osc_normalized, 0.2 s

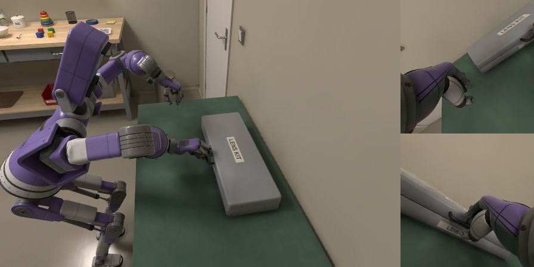R 608 -114 862, 65 -11 -76, 74 -14 66, 22, tips 15 30 125, 24 63 126, 7 69 127, -10 40 66. L 506 207 942, 0 -1 -100, -100 0 0, 17, tips 15 -31 124, 24 -63 125, 6 -63 125, -10 -40 66. Base. Camera 456 -856 1613, 13 76 -64, 99 -17 0

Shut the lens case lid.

[-0.022, 0.004, 0.020, 0.000, 0.000, 0.000, 0.57, 0.000, 0.000, 0.000, 0.000, 0.000, 0.000, 0.001, -0.027, -0.002, 0.000, 0.000, 0.000, 0.000, 0.000, 0.000, 0.000, 0.000, 0.000, 0.64, 0.000, 0.000, 0.000, 0.000, 0.000, 0.000, 0.000, 0.000, 0.000, 0.000, 0.000, 0.000, 0.000, 0.000, 0.000]
